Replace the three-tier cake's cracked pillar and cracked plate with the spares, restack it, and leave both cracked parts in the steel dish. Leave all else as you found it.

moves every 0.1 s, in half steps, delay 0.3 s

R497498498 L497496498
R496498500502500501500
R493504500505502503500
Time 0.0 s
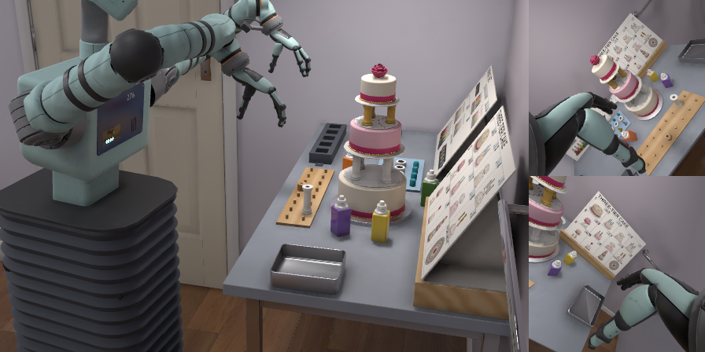C523 R495620610500600500592500460081t513490603i518589604m503590605e439572552 L513620711500600500408500540081t513510603i518411604m503411605e448614766

R487516499513506510500
R479526499521512520500
R473534502528516527500e508534479
R465540504535522534500e506542471
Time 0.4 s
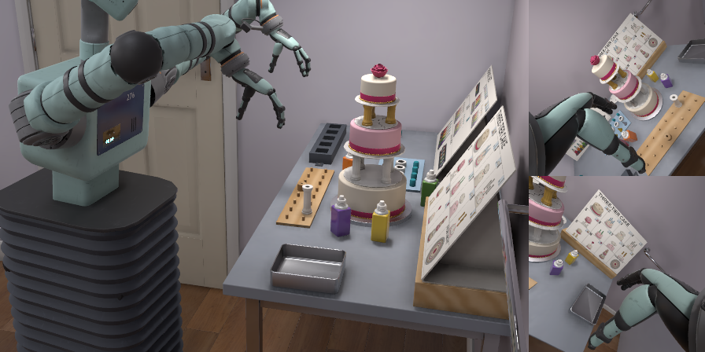C523 R494622611497600503591504459081t513490603i518589604m503590605e439573552 L513620711500600500408500540081t513510603i518411604m503411605e448613766

R455542507542528543500e507554466
R447540509545532552500e506566464
R440534512552536561500e504580460
R438522513556540568500e495588455
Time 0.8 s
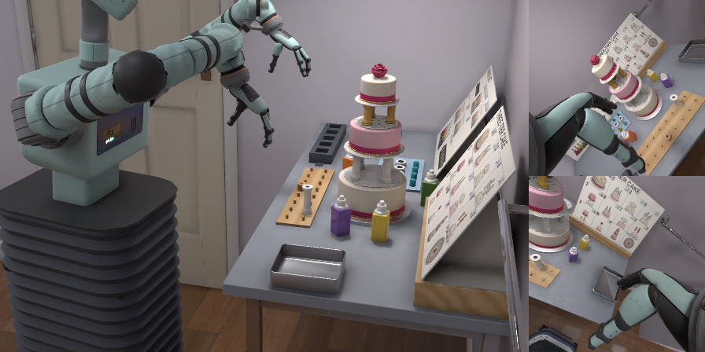C523 R487630612478593528580534451081t513490603i518589604m503590605e440580547 L513620711500600500408500540081t513510603i518411604m503411605e448613766

R437508510559546579500e484592450
R440492505561548587500e476600452
R448476493562548597500e466610453
R460460477562546605500e451612453
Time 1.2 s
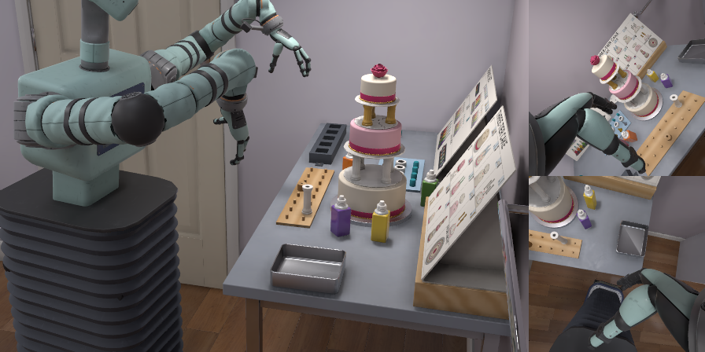C523 R474636617456556570537582457081t513490603i518589604m503590605e440597537 L513620710500600500408500540081t513510603i518411604m503411605e448614766

R477446457565542611500
R499436433567540612500
R524432412568540606500
R550428397567546593500e416562469
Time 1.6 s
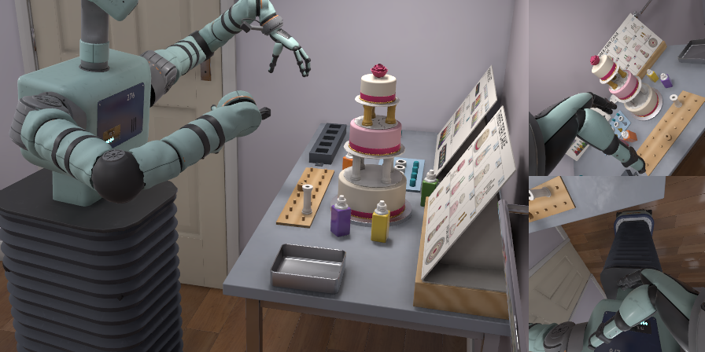C523 R464627616472486595459591501081t513490603i518589604m503590605e432619527 L513620710500600500408500540081t513510603i518411604m503411605e448614766

R575422387559556579500e423526468
R595418382548566570500e433496468
R601422379540570565500e444476470 L497498501
R593432377535568562500e450464474
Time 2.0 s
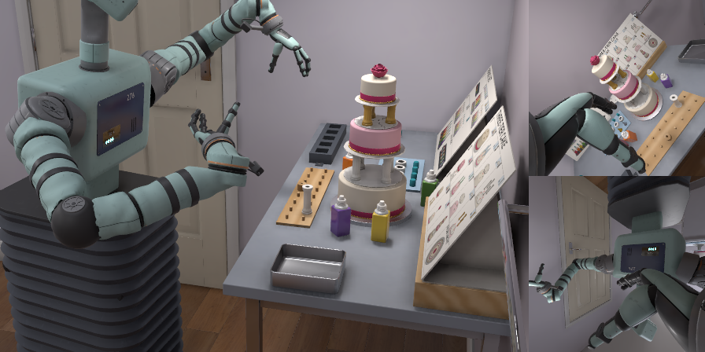C523 R475611595532442575422528555081t513490603i518589604m503590605e415637519 L513620710500600500408500540081t513510603i518411604m503411605e448614766

R578444374534564563500e453460478
R562460374535560564500e456456480
R543476374535558564500
R524492378536554567500
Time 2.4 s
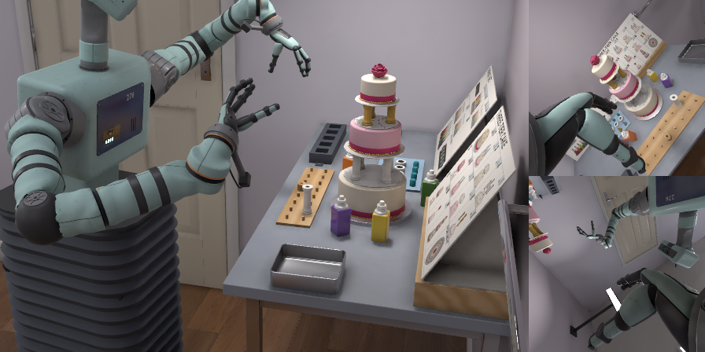C523 R498595567585456529458476588081t513490603i518589604m503590605e402632512 L513620710500600500408500540081t513510603i518411604m503411605e448614766

R505506386539550567500
R487522395538546564500e459464493
R471538407540542565500e458468495
R458554417541540566500e462472497
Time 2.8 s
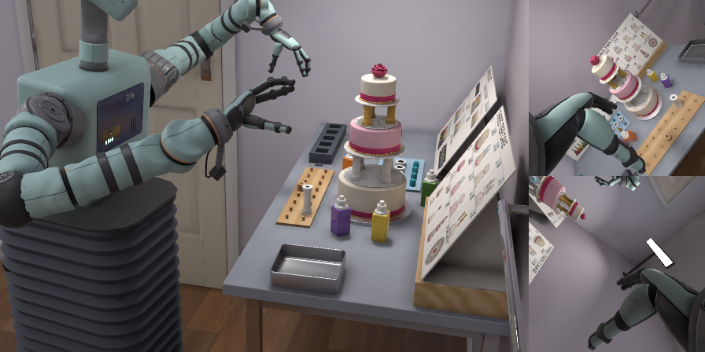C523 R507594538599503484515445582081t513490603i518589604m503590605e392622508 L513620710500600500408500540081t513510603i518411604m503411605e448614766

R446568428541536566500e468484499
R438574440541534563500e469488500
R431578452542530561500e471488501
R426574463541526556500e476494501
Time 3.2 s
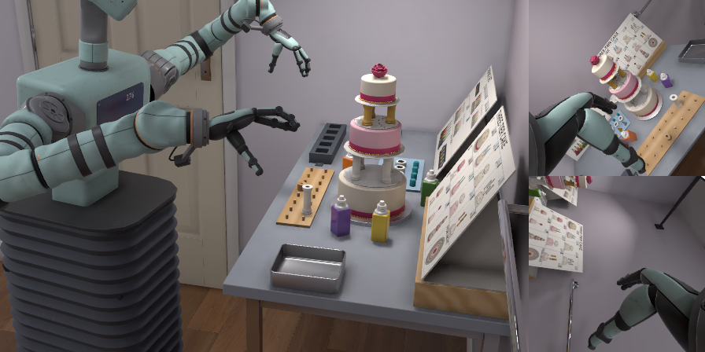C523 R499606518576555466564443552081t513490603i518589604m503590605e383615507 L513620710500600500408500540081t513510603i518411604m503411605e448614766

R426568475537524551500e476498501
R430560484531520548500e483500501
R435548490527516543500e490500501
R442538495524512536500e490502501
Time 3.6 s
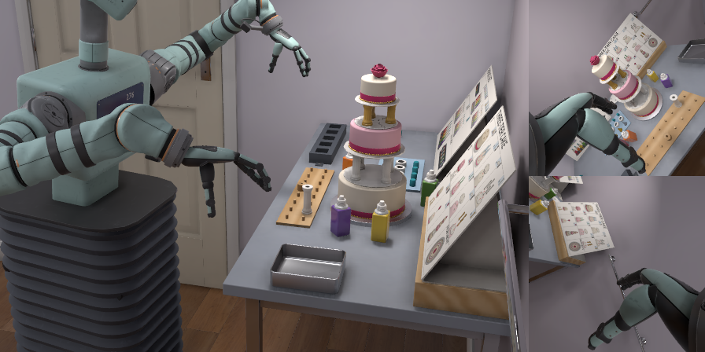C523 R483625509538590477592466521081t513490603i518589604m503590605e376613507 L513620710500600500408500540081t513510603i518411604m503411605e448614766

R453526496520508529500e490500501
R463516498513506520500e497500501
R474510500508504514500e500502500
R485504502505502508500
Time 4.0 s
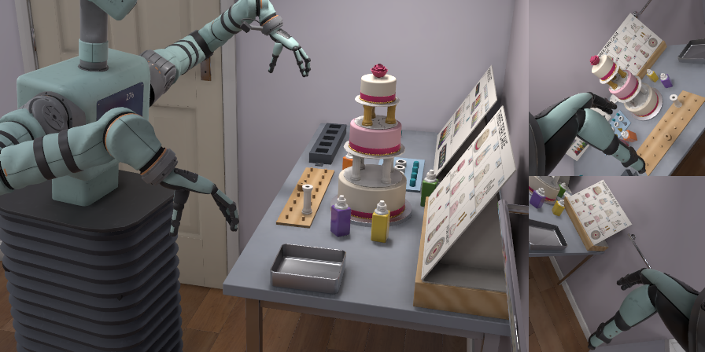C523 R469636508509599494599491506081t513490603i518589604m503590605e372613508 L513620710500600500408500540081t513510603i518411604m503411605e448613766

hold
hold
hold
hold
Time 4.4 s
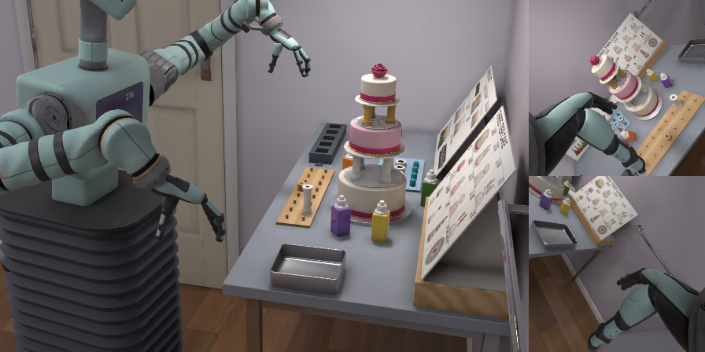C523 R465638508500600500600500503081t513490603i518589604m503590605e371613508 L513620710500600500408500540081t513510603i518411604m503411605e448613766

R497496501
R496494500
hold
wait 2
Lm500502500
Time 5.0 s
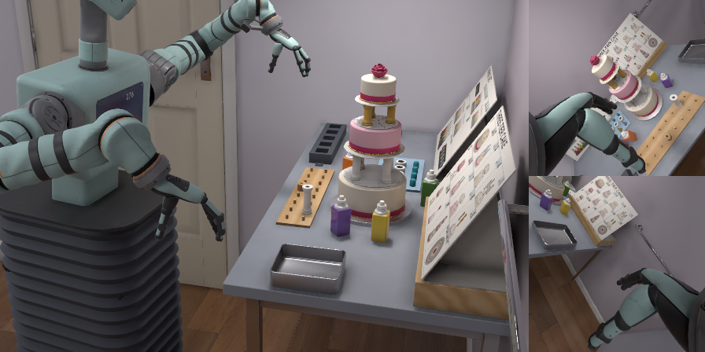C523 R465638508500600500600500503081t513490603i518589604m503590605e371612508 L513620710500600500408500540081t513510603i518411604m503411605e448613766

Li498500500m500517498
Li496500500m500540486
Li496500500m501548466
Li497500500m502536461
Lm502516470
hold
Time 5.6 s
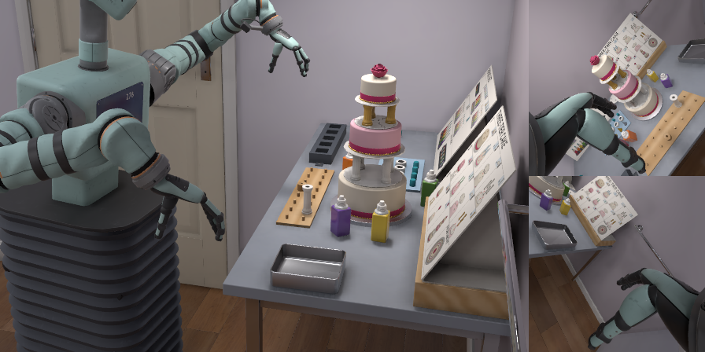C523 R464638508500600500600500503081t513490603i518589604m503590605e371612508 L513620710500600500408500540078t513510603i516411604m503428603e448613766

hold
hold
B500503497
B499511491
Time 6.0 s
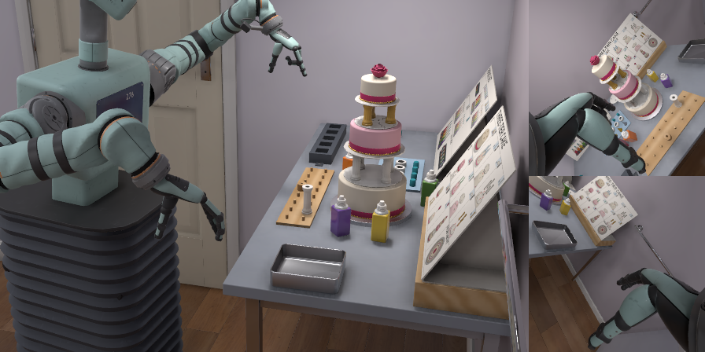C523 R464638508500600500600500503081t513490603i518589604m503590605e371612508 L513620710500600500408500540061t513511603i513411604m505463564e448613766

B498521482
B498530474
B498539466
B498547459
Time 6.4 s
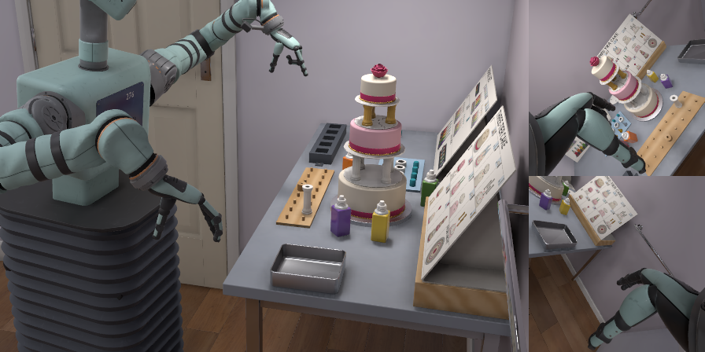C523 R463638508500600500600500502081t513490603i518589604m503590605e370612510 L514619710500600500409500541061t513510603i513411604m506464563e450613767

R501496506 B498554454
B498559449
B498564445
B498566443
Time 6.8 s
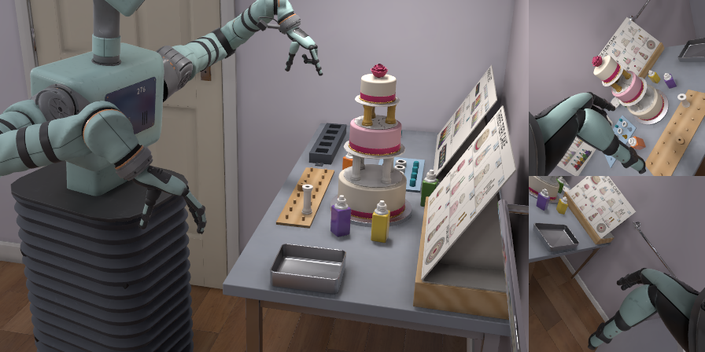C523 R455638518500600500600500492081t513490603i518589604m503590605e362612528 L526620713500600500414500550061t513510603i513411604m506464563e468614776

B498567442
B498566443
B498565444
B498562447
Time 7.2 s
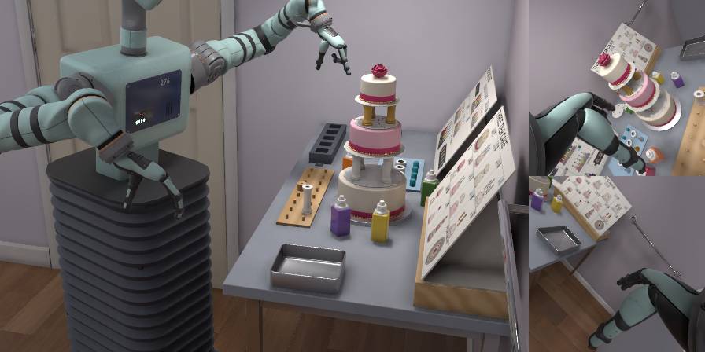C523 R445638534500600500597500475081t513490603i518589604m503590605e355612560 L547620715500600500423500564061t513510603i513411604m506464563e500613786

B498556452
B498550457
B498542463
B498534470
